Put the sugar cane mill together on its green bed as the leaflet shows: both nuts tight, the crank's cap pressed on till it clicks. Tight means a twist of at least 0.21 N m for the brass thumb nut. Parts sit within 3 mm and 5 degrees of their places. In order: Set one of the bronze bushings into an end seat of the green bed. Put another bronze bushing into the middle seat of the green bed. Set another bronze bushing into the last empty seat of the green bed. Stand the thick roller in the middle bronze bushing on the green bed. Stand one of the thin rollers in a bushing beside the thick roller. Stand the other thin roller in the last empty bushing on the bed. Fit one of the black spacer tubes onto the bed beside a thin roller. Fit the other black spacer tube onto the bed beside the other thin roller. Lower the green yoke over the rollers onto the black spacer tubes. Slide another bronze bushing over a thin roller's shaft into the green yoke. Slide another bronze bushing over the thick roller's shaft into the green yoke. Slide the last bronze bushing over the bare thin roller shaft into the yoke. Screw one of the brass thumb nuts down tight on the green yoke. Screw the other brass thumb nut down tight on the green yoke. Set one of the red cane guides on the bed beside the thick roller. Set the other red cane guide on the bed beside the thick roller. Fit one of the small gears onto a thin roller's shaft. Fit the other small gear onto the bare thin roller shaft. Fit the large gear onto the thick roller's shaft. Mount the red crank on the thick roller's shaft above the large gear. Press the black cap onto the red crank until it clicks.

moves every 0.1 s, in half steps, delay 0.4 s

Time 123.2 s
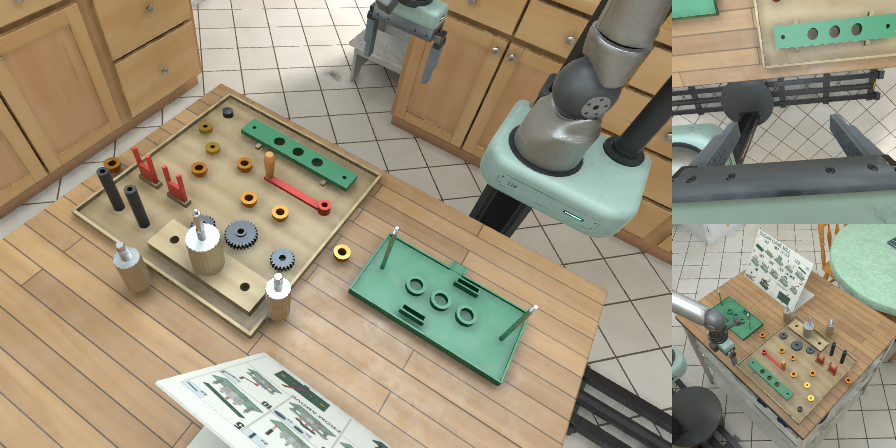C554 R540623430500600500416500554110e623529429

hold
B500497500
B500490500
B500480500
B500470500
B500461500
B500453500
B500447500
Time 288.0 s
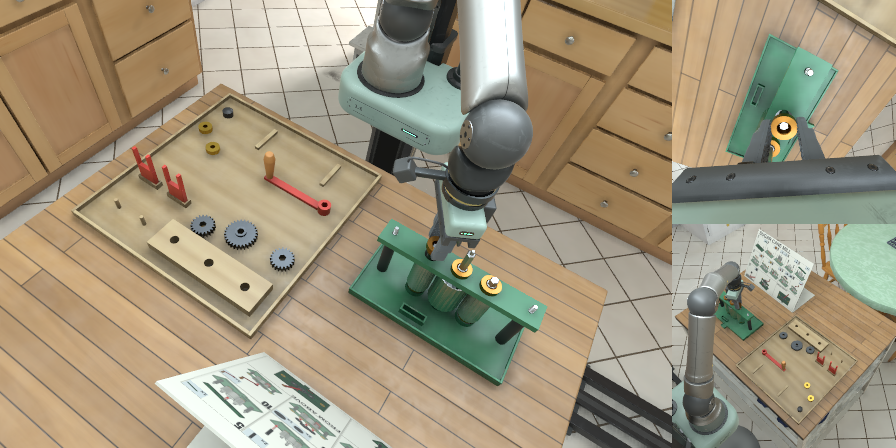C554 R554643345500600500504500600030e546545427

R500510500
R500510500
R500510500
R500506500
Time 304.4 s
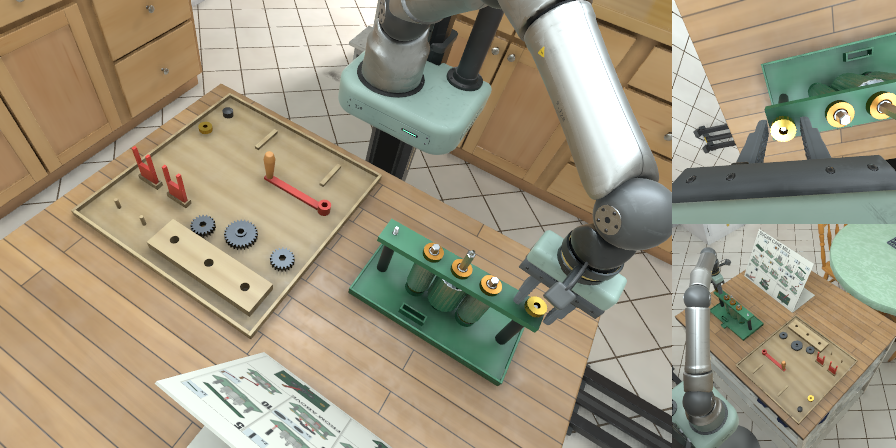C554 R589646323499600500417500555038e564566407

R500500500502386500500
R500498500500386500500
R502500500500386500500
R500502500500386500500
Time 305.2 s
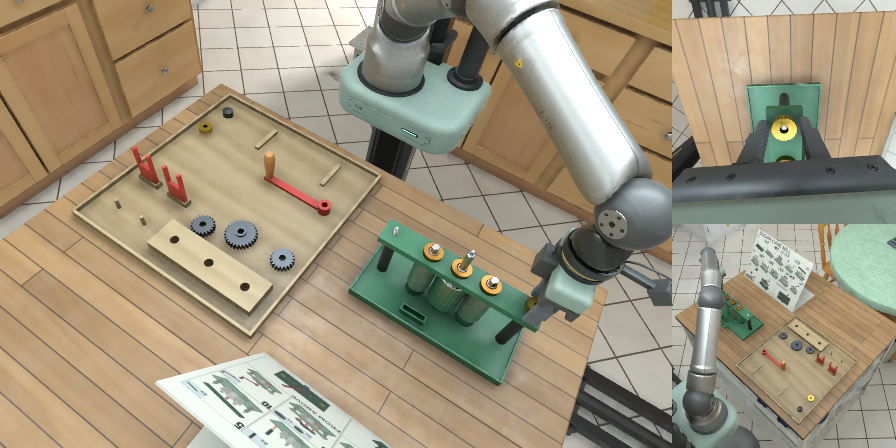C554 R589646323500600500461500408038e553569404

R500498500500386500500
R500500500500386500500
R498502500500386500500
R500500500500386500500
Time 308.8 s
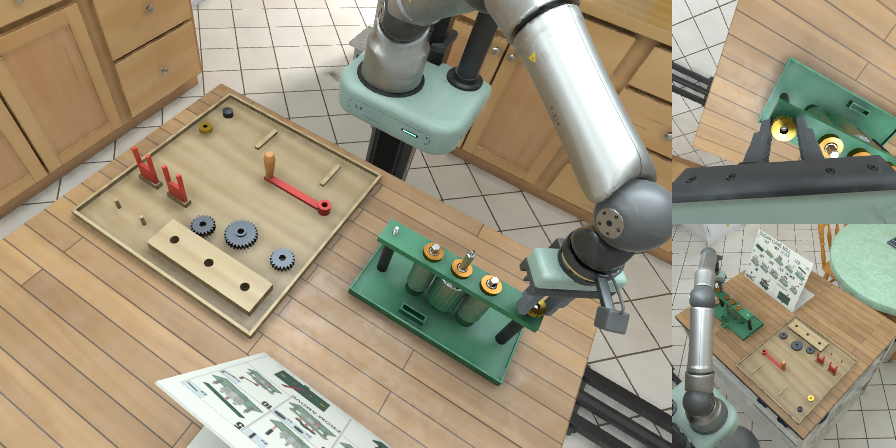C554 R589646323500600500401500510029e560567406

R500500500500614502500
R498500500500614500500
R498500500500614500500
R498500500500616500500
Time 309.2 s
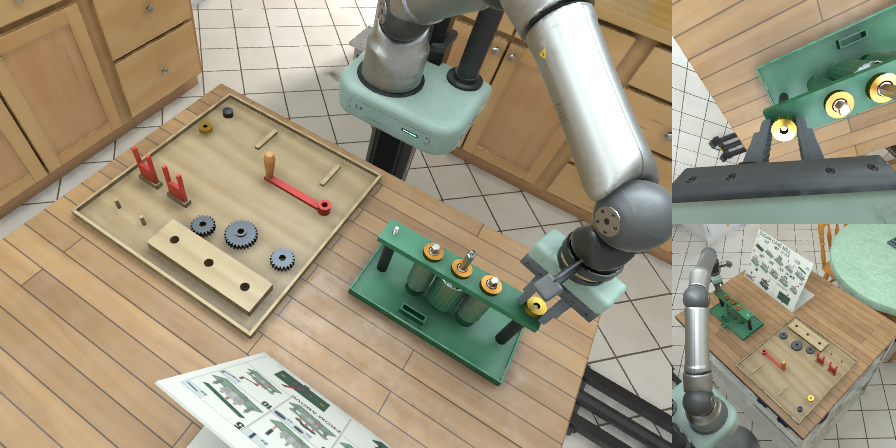C554 R589646323500600500445500583029e565566407

R500500500500616500500
R500500500500614502500
R500500500500606502500
R498500500500566500500
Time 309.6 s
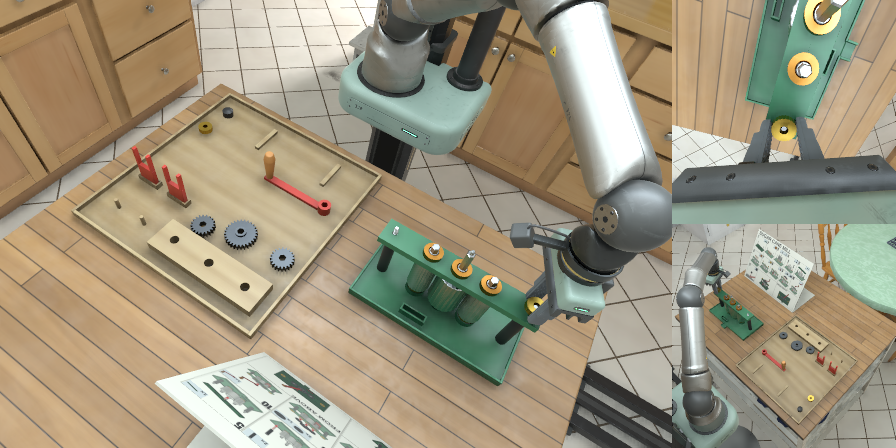C554 R589647323500600500529500596029e571566409

hold
hold
hold
R500500500500500502510
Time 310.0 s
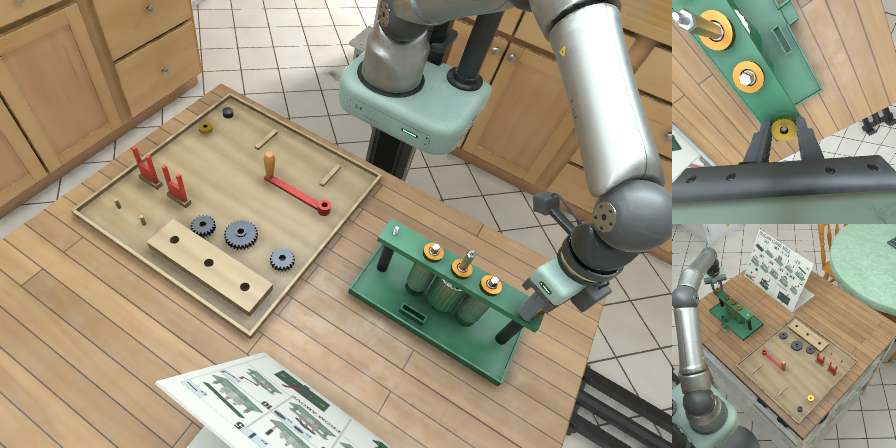C554 R589647323500600500589500546029e576567410

R500500500500500502509
R502500500500500500500
hold
R500500500500474500500
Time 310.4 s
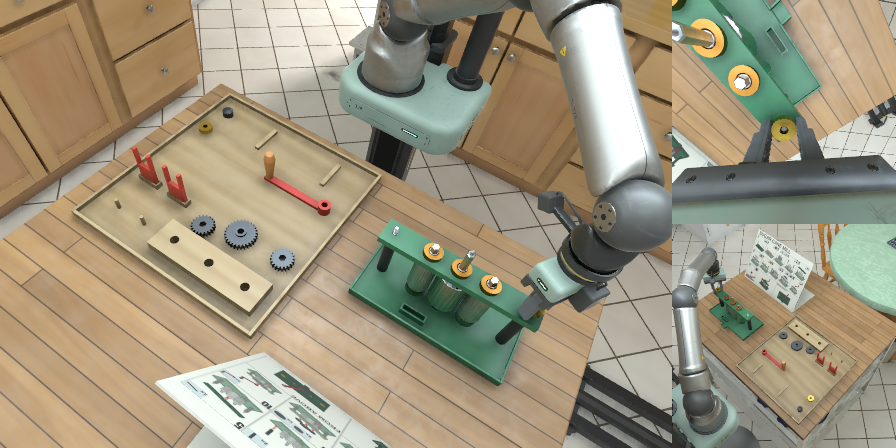C554 R589647323500600500591500542034e576567410

R500500500500426500500e476494495
R498500500500396500500
R498500500500386500500
R502502502500386500500
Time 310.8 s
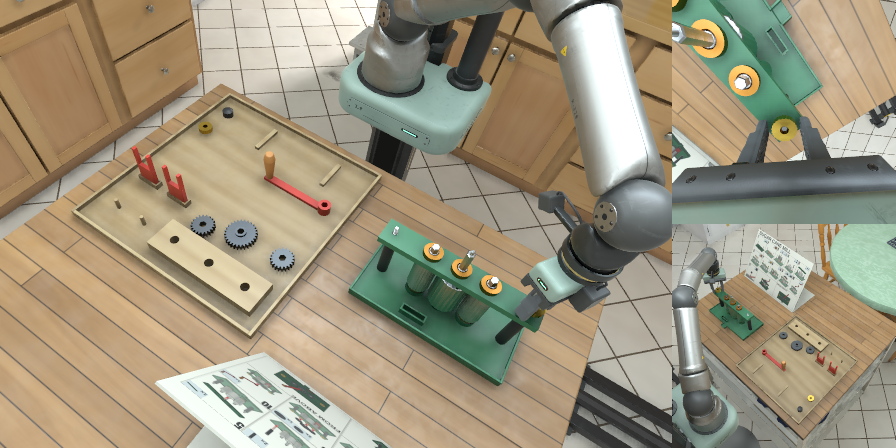C554 R589647323500600500590500544038e577567410

R500500500502386500500
R500498500502384500500
R500500500500384500500
R500500500500386500500
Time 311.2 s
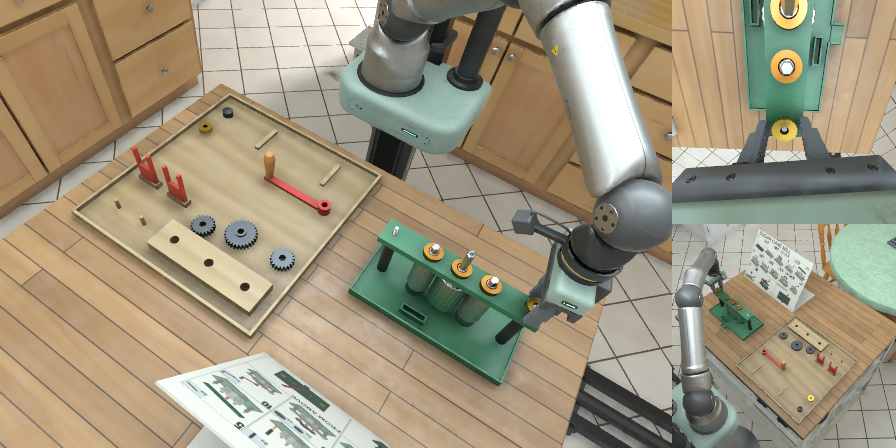C554 R589647323500600499533501595038e571566409

R500500500500386500500
R500500500502386500500
R500500500502386500500
R500502500500386500500
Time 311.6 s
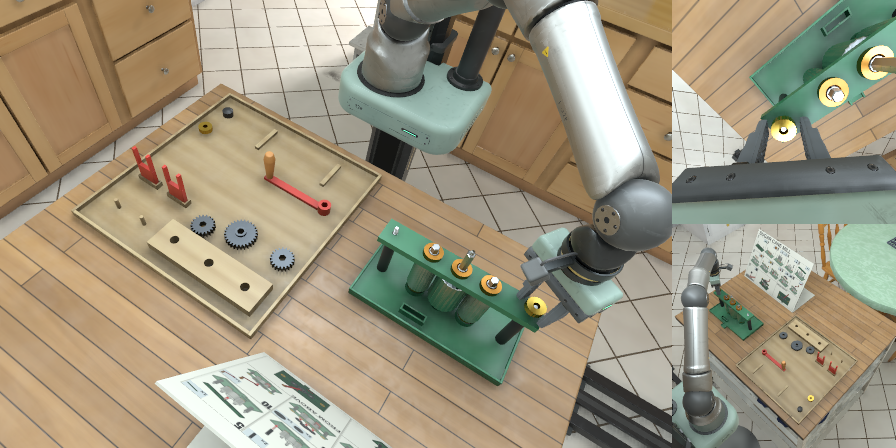C554 R589647323499600499448500585038e566565408

R500502500500386500500
R500500500500386500500
R500500500500384500500
R500500500500386500500
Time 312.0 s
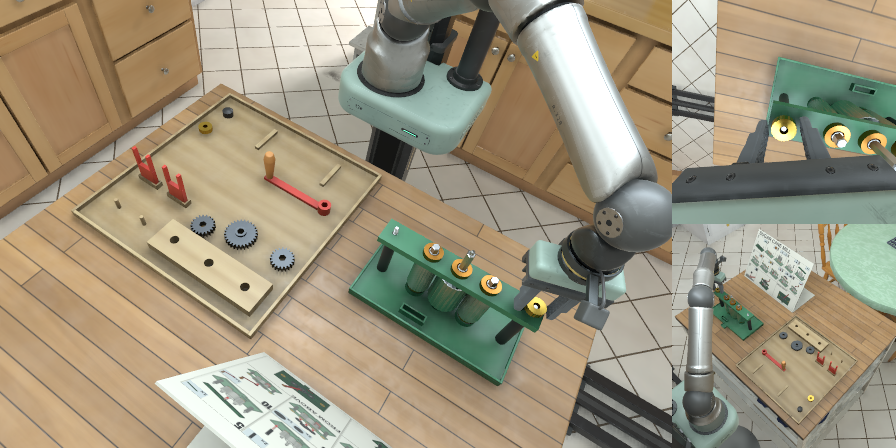C554 R589647323500600500401500515038e561566406

R500500500500386500500
R500500500502386500500
R500500500502386502500
R500500500500386500500
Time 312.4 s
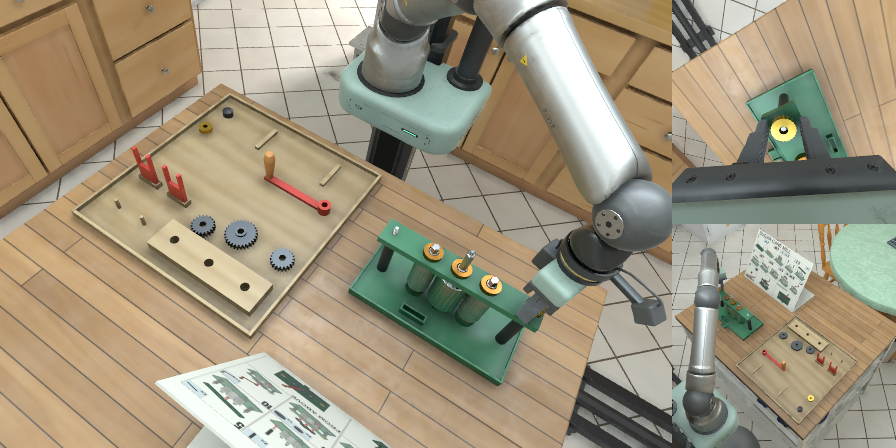C554 R589647323500600500426500433038e556567405

R500500500500386500500e471514492
R498500500500386500500
R500500500500384500500
R502500500500384500500
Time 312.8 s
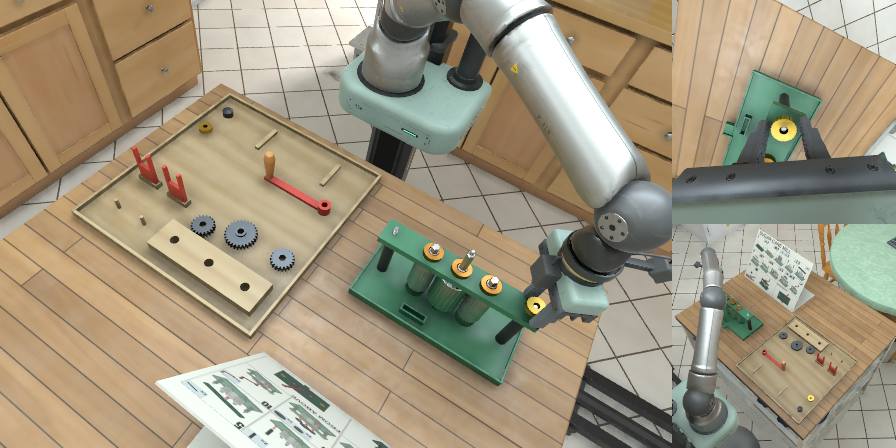C554 R589647323499600500504500400038e551570403

R500502500500386500500
R500500500500386500500
R500500500500386500500
R500500500500412500500
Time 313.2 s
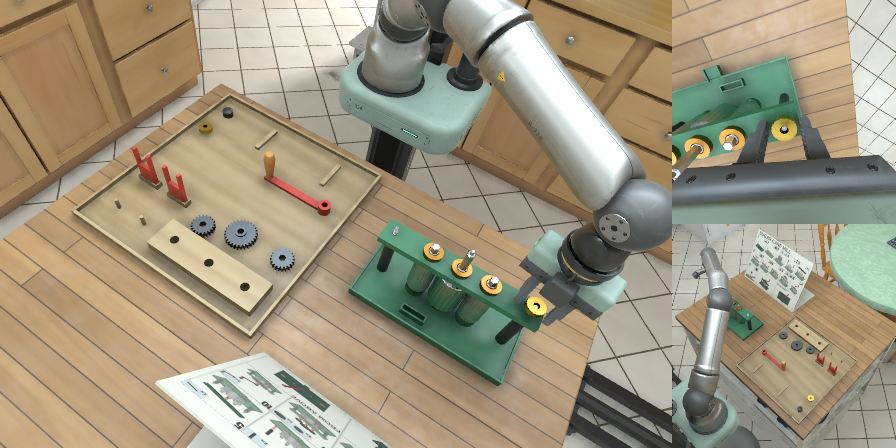C554 R589646323500600500580500440038e546573401

R500500500500458500500
hold
hold
R500500500500502500462
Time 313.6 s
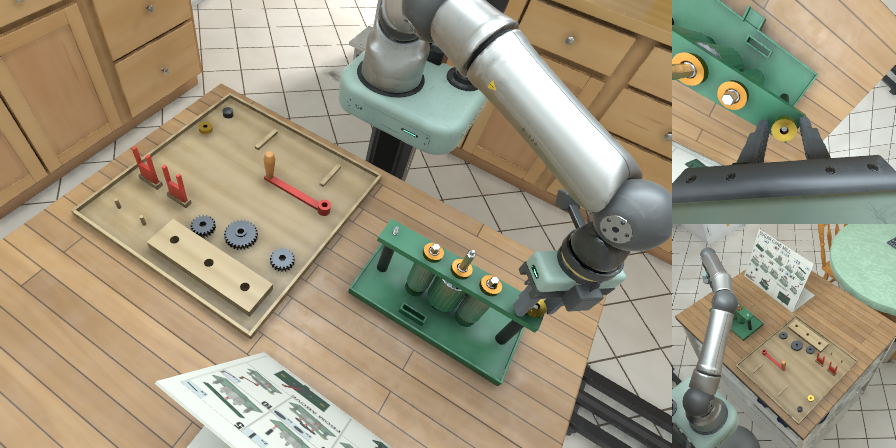C554 R589647323500600500598500520038e542576399

hold
hold
hold
R500500500500508500500
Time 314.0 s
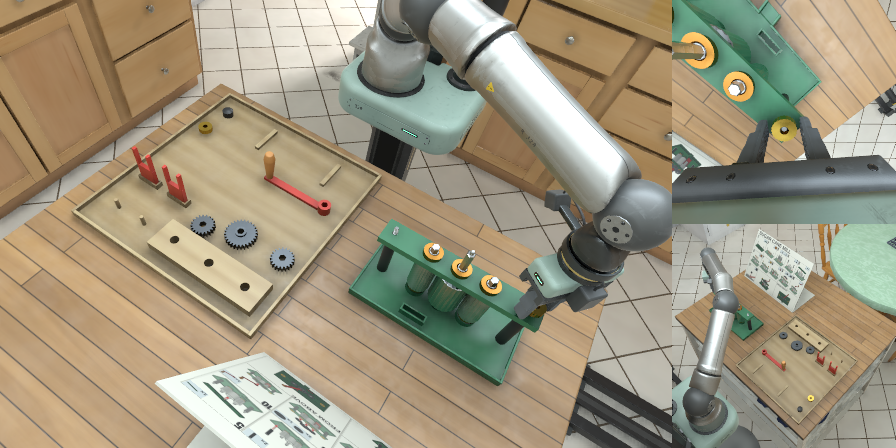C554 R589647323500600500595500530038e541576399

R500500500500548500500
R500500500500592500500
R500500500500612500500
R498500500500614500500e513488507
R498500500500614500500
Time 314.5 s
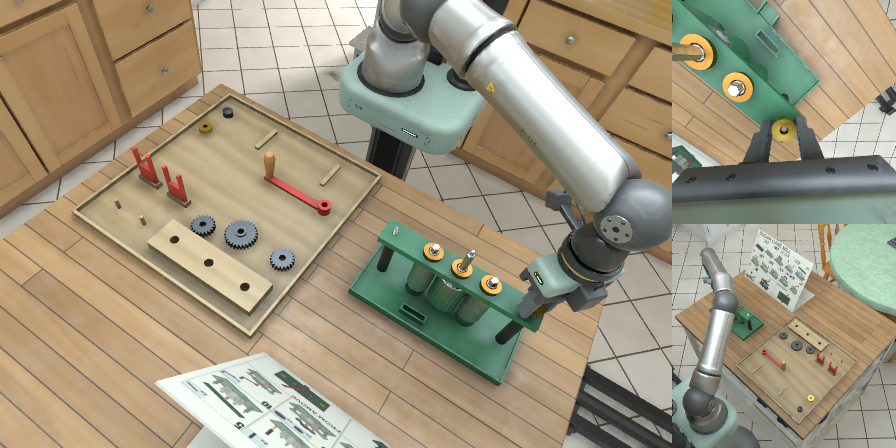C554 R589647323500600500596500529029e542576399

R498500500500614500500
R498500500498614500500
R498500500498614500500
R498500500500616500500
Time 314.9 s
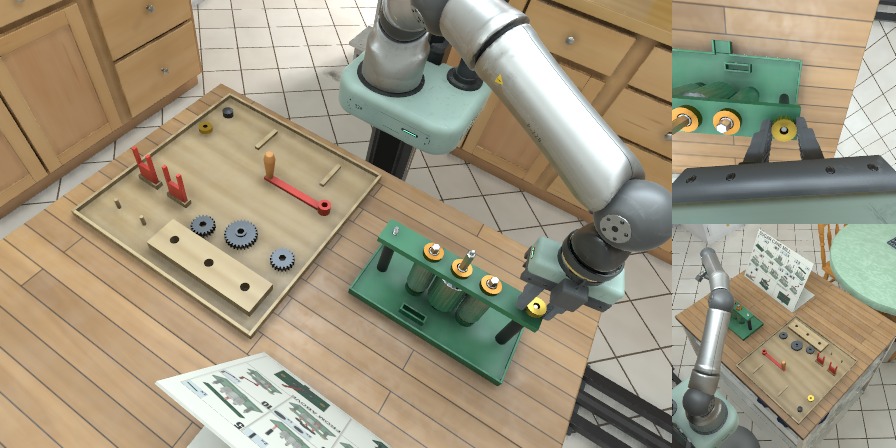C554 R589647323500600500588500452029e545573401

R498500500500616500500
R498500500500614500500
R498500500500614500500
R498500500500614502500
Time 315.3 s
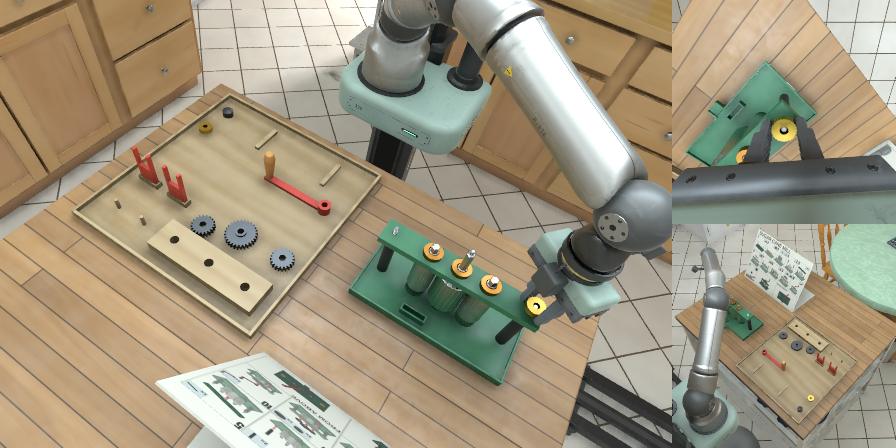C554 R589647323500600500519500402029e549570402

R498500500500616502500
R498500502500614500500
R498500502500614500500
R500500502500616500500
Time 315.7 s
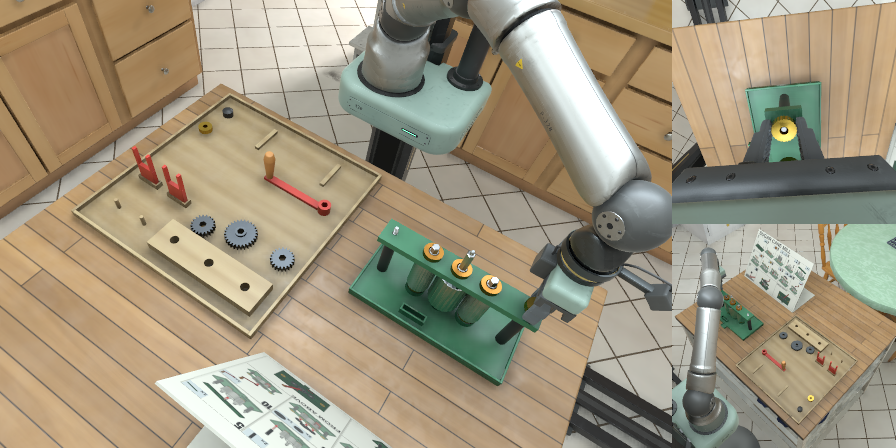C554 R589647323500600500437500423029e554568404

R500500502500614500500
R500500502500614500500e517498506
R500500500500614500500
R500500500500614500500
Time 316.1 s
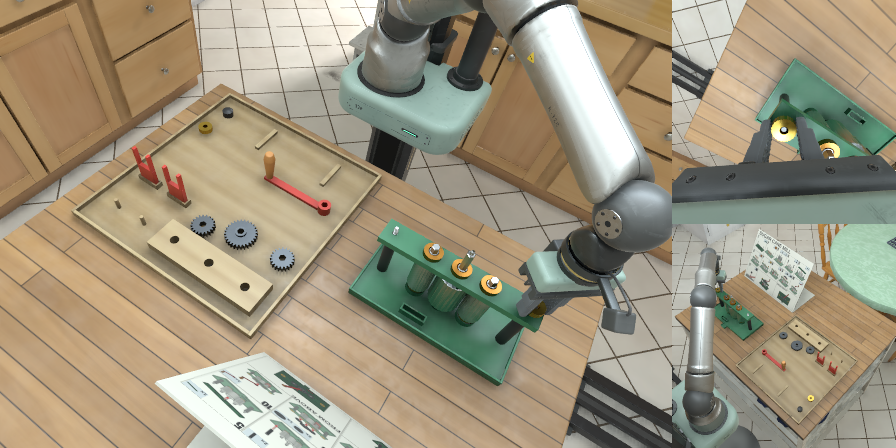C554 R589647323500600500400500499029e560566406

R500500500500614500500
R500500500500616500500
R500500500500616500500
R500500500500614500500
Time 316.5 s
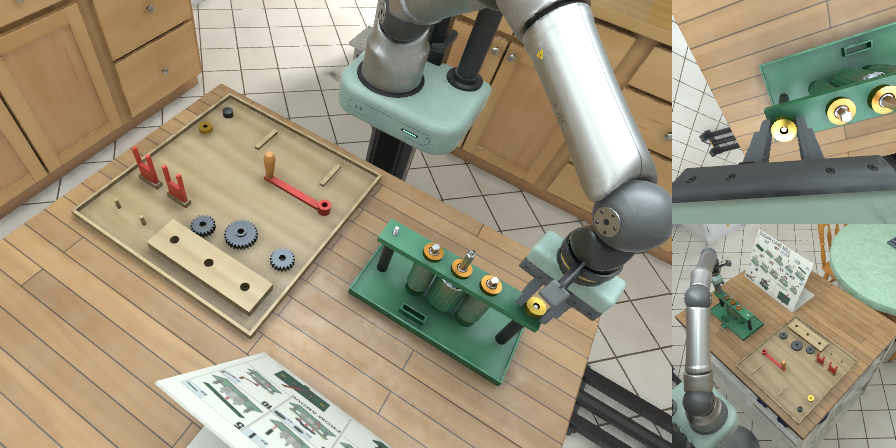C554 R589647323500600500436500577029e564566407

R500500500500614500500
R500500500500614500500
R500500500500606500500
R500500500500566500500
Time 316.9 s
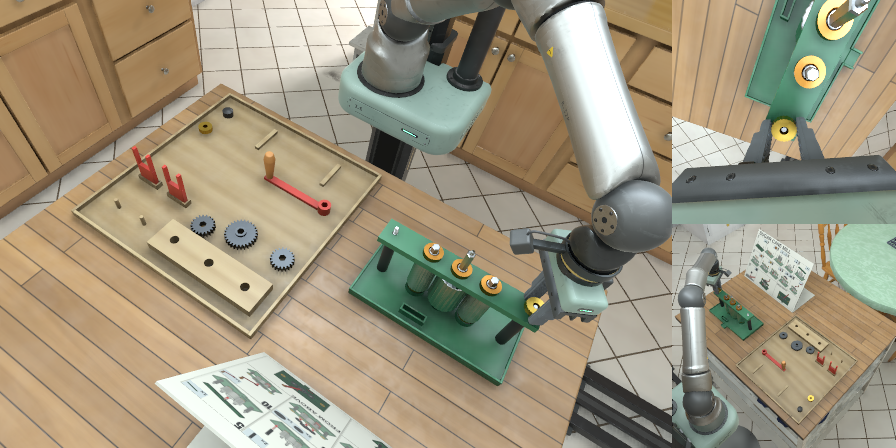C554 R589647323500600500518500598029e570566409

R500500500500522502500
hold
R500500500500500500500
hold
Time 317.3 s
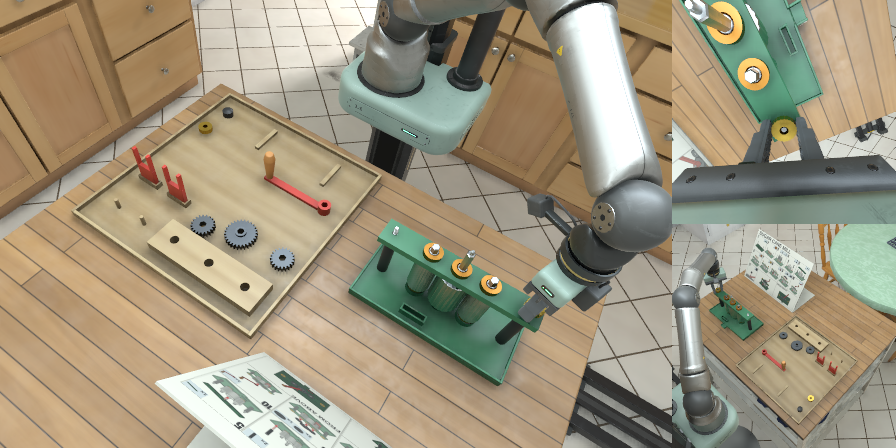C554 R589647323500600500586500551029e575566410

R500500500500500500510
R500500500500500500509
hold
hold
R500500500500492500500
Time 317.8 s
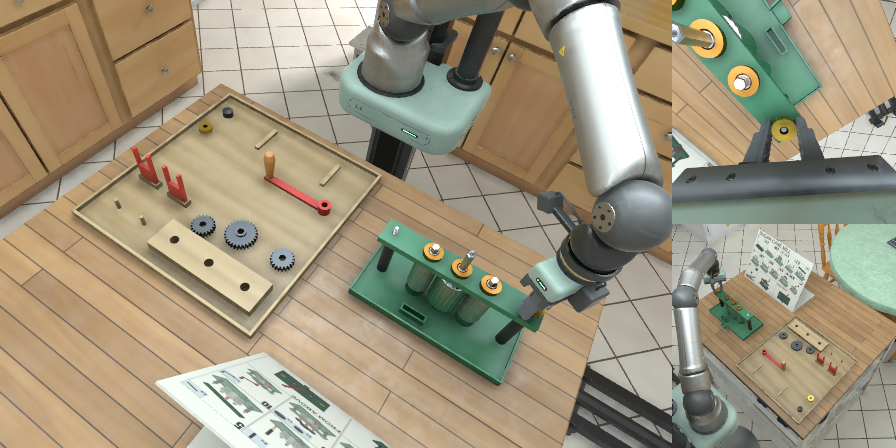C554 R589647323500600500591500542029e576566410

R500500500500452500500
R498500500500408500500
R498500500500388500500
R500500500500386500500
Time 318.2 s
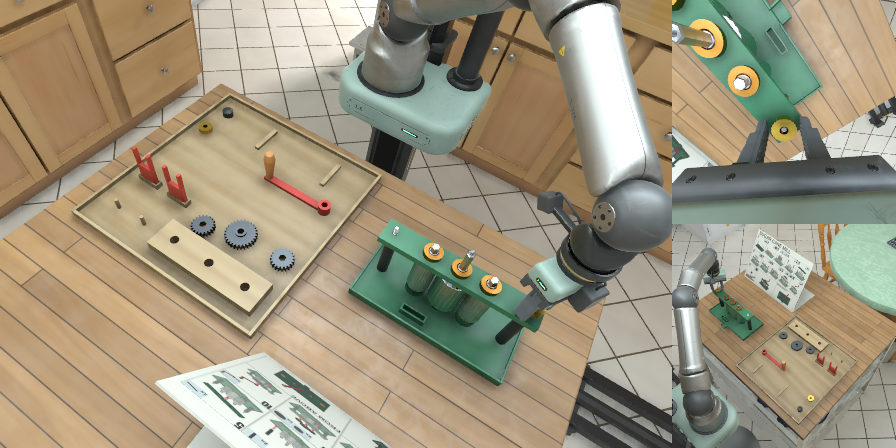C554 R589647323500600500590500543038e576566410

R502500500500386500500
R500500500500386500500
R500500500500386500500
R500500500500386500500
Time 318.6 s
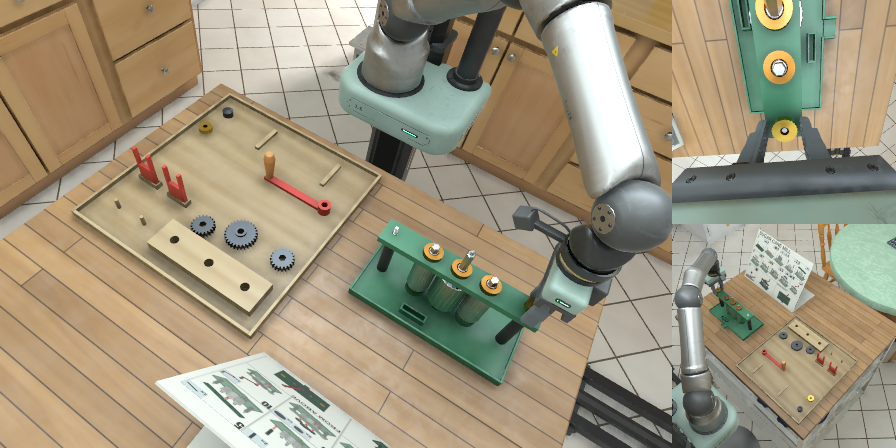C554 R589647323500600500543500590038e572566409

R500500500500384500500
R500500500500384500500
R500500500500386502500
R500500500500386502500
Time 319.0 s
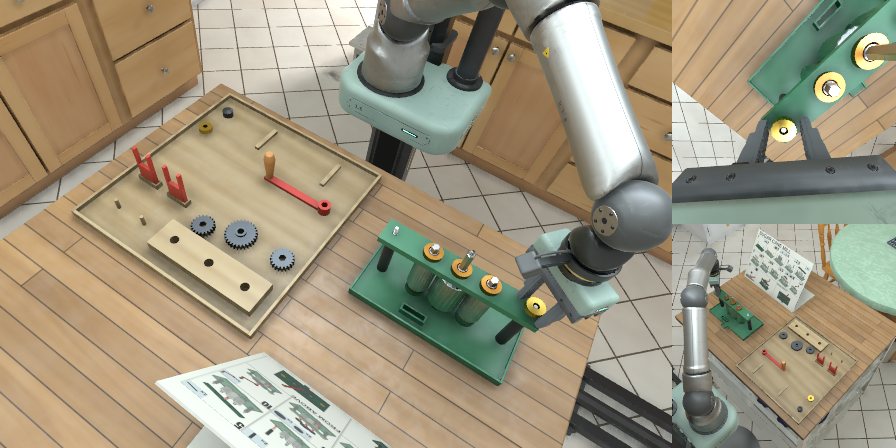C554 R589647323500600500458500591038e567566408

R500500500502386500500
R498500500502386500500
R500502500500386500500
R502500500500386500500e471508490
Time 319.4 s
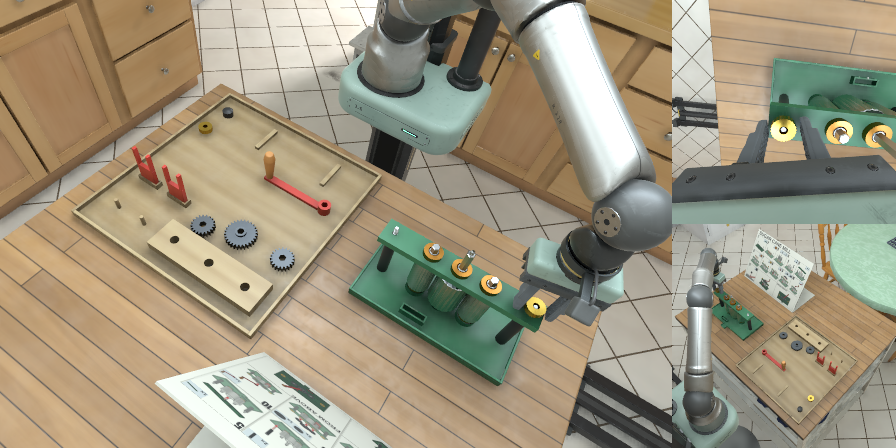C554 R589647323500600499403500525038e562566407

R500500500500386500500
R498500500500386500500
R500500500500386500500
R500500500500386500500
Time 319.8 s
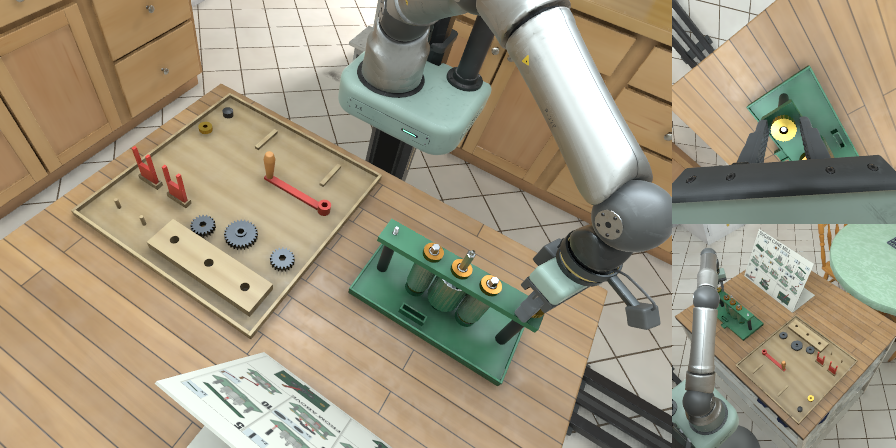C554 R589647323500600500413500451038e557567405

R500500500500386500500
R500502500500386502500
R500502500500384502500
R500500500500386500500
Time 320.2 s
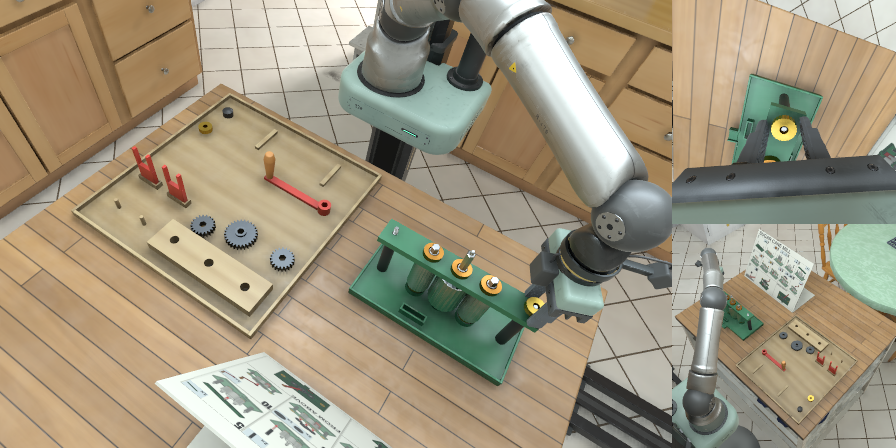C554 R589647323500600500493500400038e551569403

R500500500500386500500
R500500500500386500500
R500500500502386500500
R500500500500394500500e480520490
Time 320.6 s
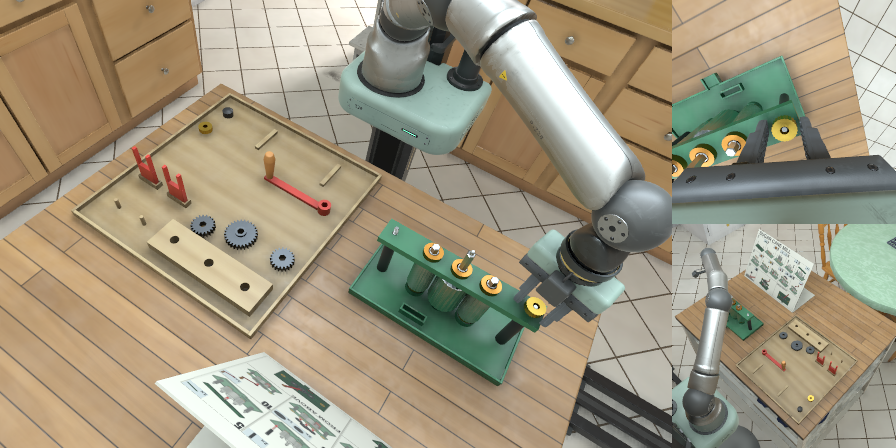C554 R589647323500600500573500431038e547572401

R500500500500434500500
R500500500500478500500
hold
R500500500500500500500
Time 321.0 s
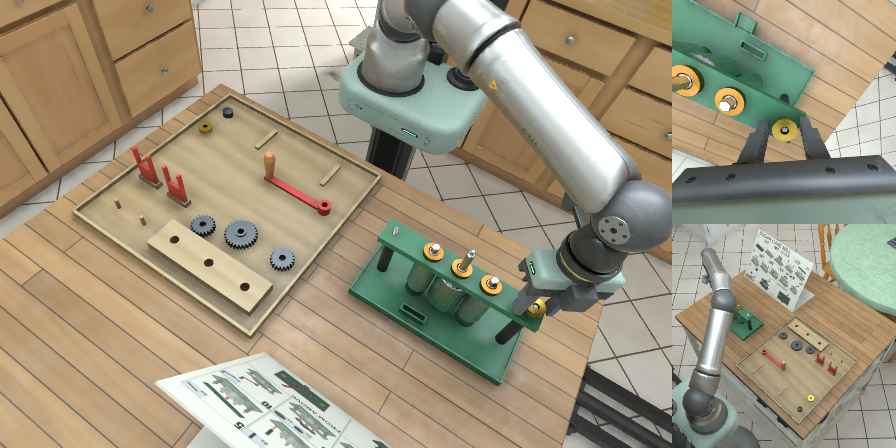C554 R589647323500600500599500511038e543575400

hold
R500500500500500500462
hold
hold
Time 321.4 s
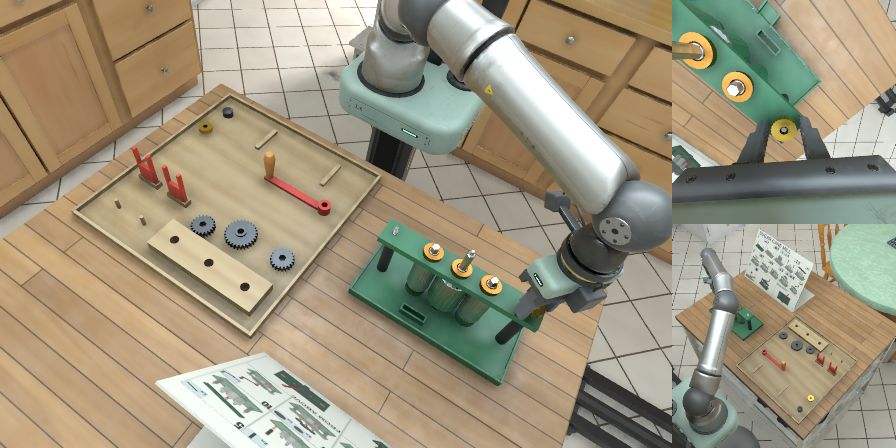C554 R589647323500600500595500530038e541577399

hold
R500500500500508500500
R500500500500550500500
R500500500500592500500
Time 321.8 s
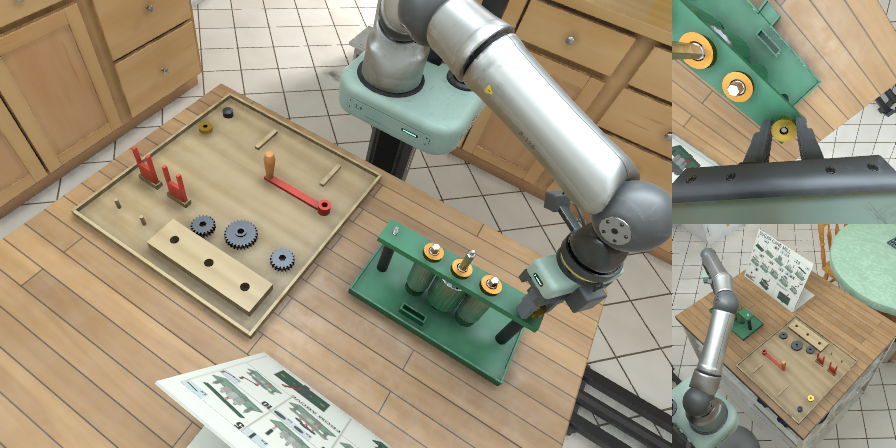C554 R589647323500600500595500530028e541577399

R500500500500610500500
R498500500500614500500
R498500500500616500500
R498500500500616500500
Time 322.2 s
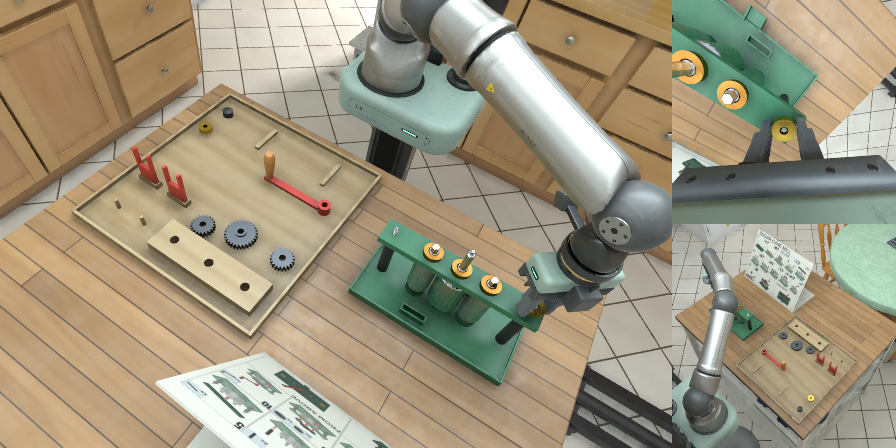C554 R589647323500600500600500504028e542576399

R498500500500614502500
R498500500500614502500
R498500500500614500500
R498500500500616500500e515492505
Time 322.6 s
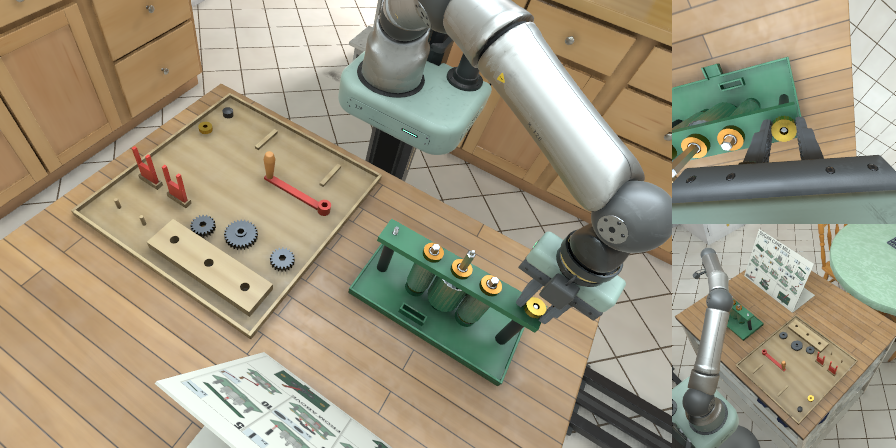C554 R589647323500600500567500426028e546573401

R498500500500616500500
R498500500500614500500
R498500500500614502500
R498500500500614502500
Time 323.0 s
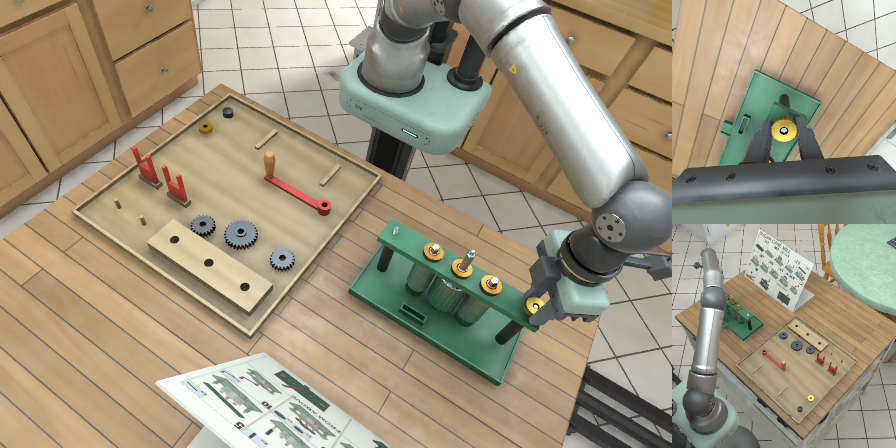C554 R589647323500600500486500401028e551570403

R498500500500614500500
R498500500500616500500
R500500500500614500500
R500500500500614500500
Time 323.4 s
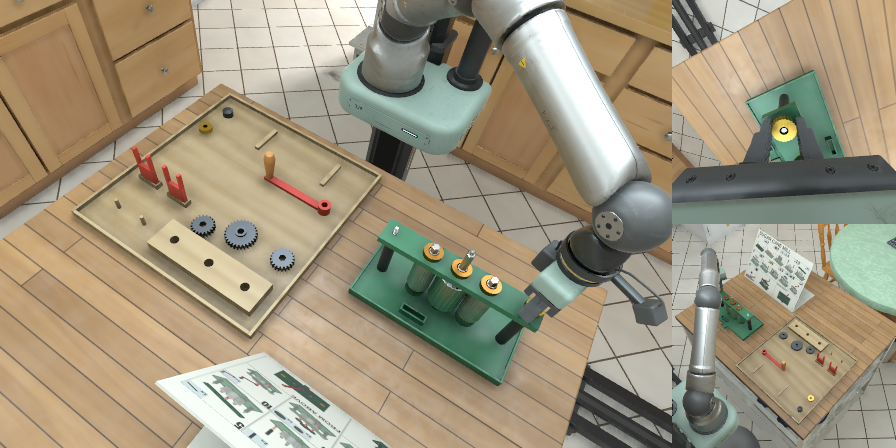C554 R589647323500600500415500447028e555568404

R500500500500616500500
R500500500500614500500
R500500500500614500500
R500500500500614500500
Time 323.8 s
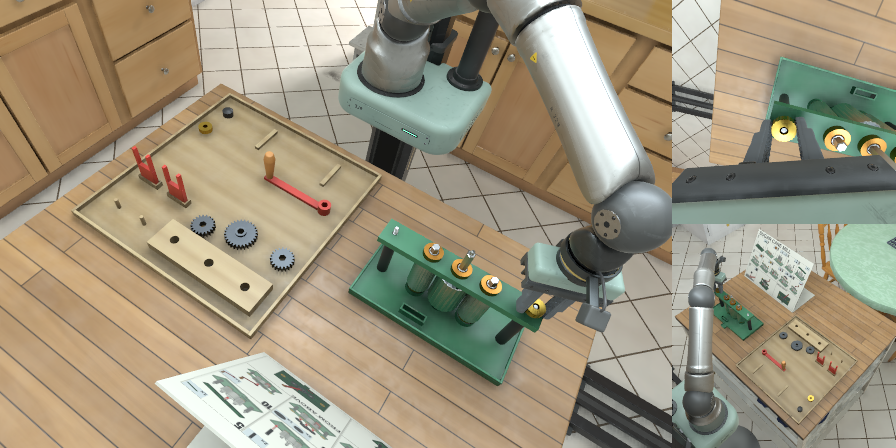C554 R589647323500600500405500532028e561566406

R500500500500614502500
R500500500500614502500
R500500500500616500500
R500500500500616500500
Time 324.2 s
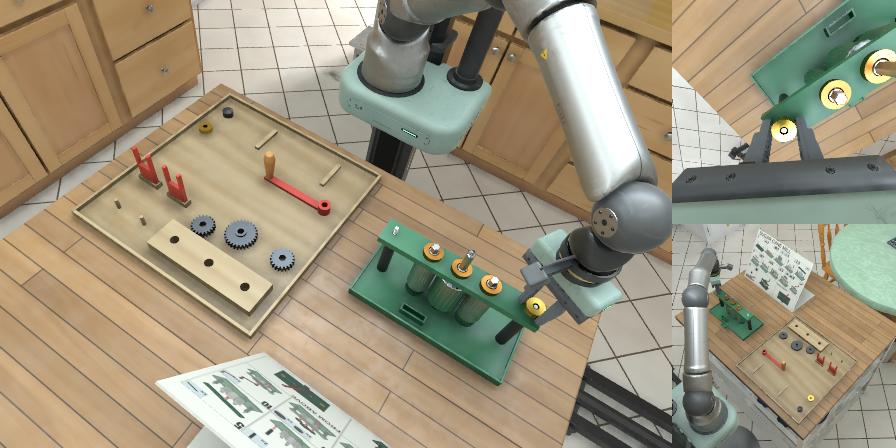C554 R589647323500600500464500593028e566566408

R500500500500614500500
R500500500500606500500
R500500500500566500500
R500500500500522500500
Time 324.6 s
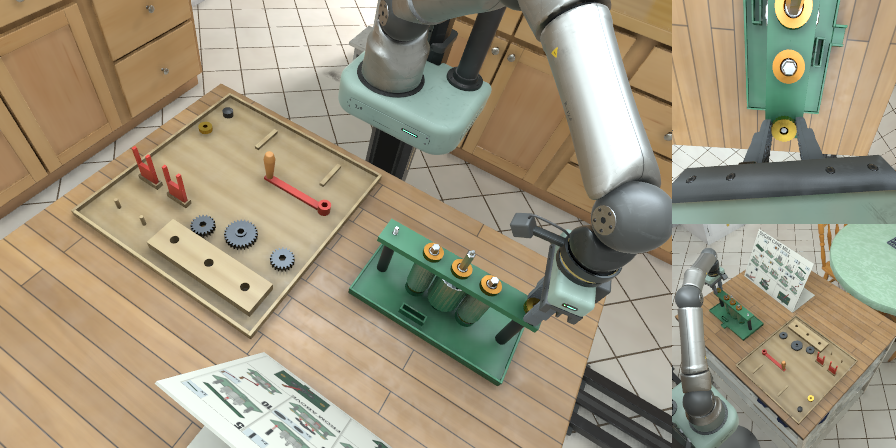C554 R589647323500600500549500587028e572566409

hold
hold
R500500500500500500510
hold
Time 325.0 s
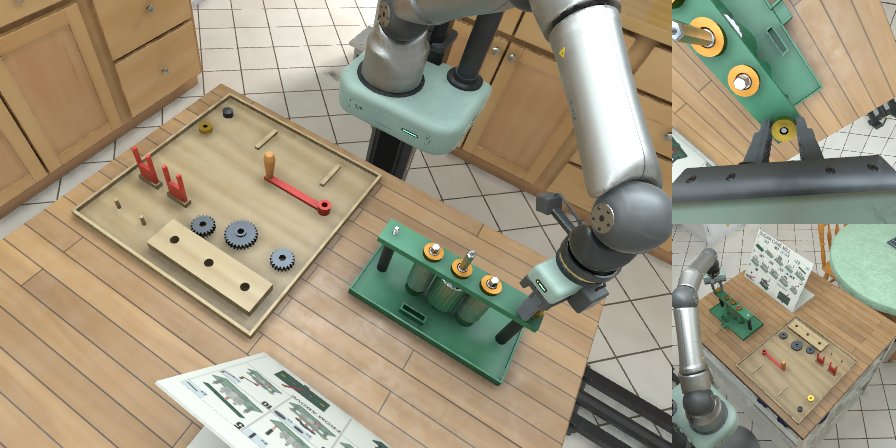C554 R589647323500600500591500542028e576567410

hold
hold
R500500500500474502500
R500500500500430502500
R500500500500402500500
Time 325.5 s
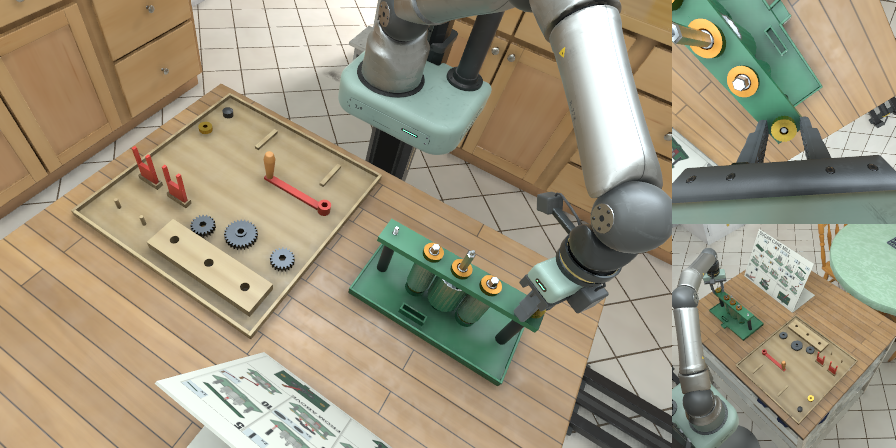C554 R589647323500600500591500542038e576567410

R498500500500394500500
R500500500500392500500
R500500500502392500500
R500500500502392500500
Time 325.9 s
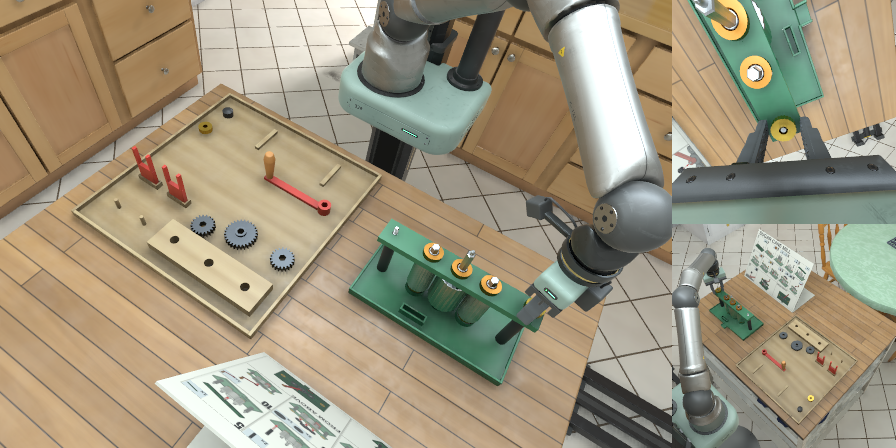C554 R589647323499600500571501571038e575566410

R500500500500392500500e469500492
R500500500500392500500
R498500500500392500500
R502500500502392500500
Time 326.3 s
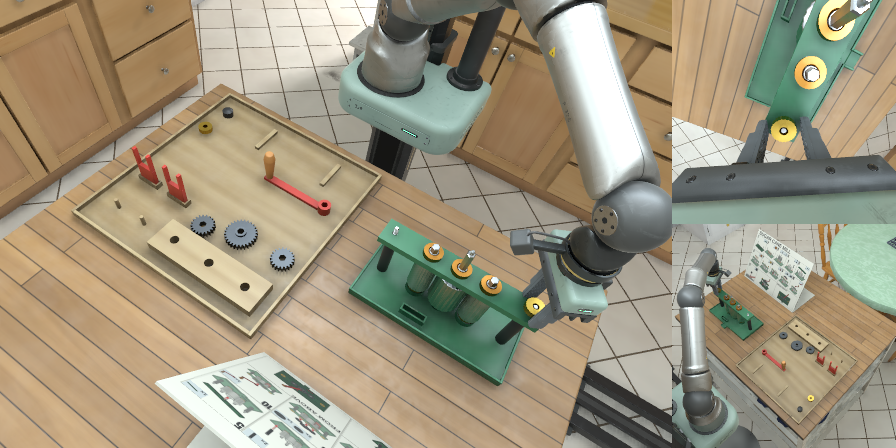C554 R589647323499600500496500600038e570566409

R500500500502392500500
R500500500500392500500
R500500500500392500500
R500500500500416500500
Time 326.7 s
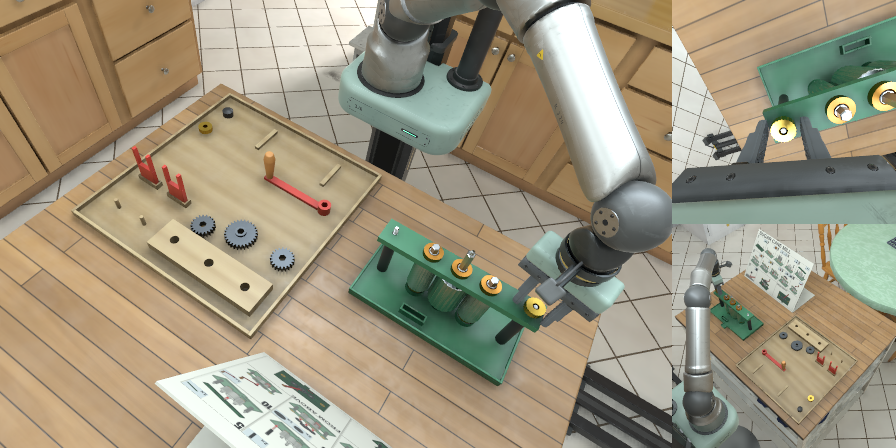C554 R589647323499600499424500565038e564566407

R498502500502460500500
hold
hold
R500500500500502500462
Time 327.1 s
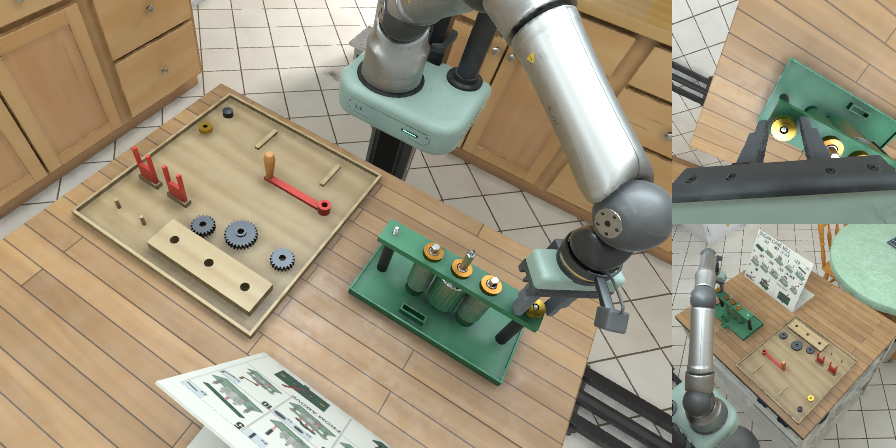C554 R589647323500600499401500490038e559567406

hold
hold
hold
R500498500500504500500
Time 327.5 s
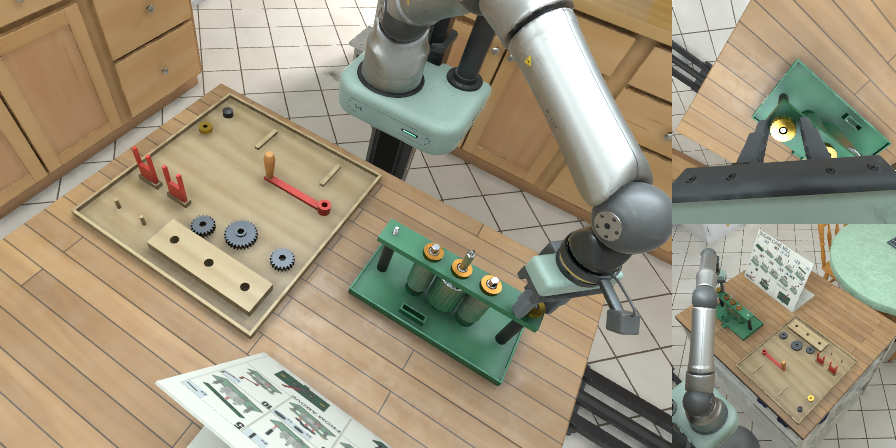C554 R589647323500600500402500480038e558567405

R500500500500526500500
R500500500498550500500
R500500500498560500500
R498498500500562500500
R498498500500562500500
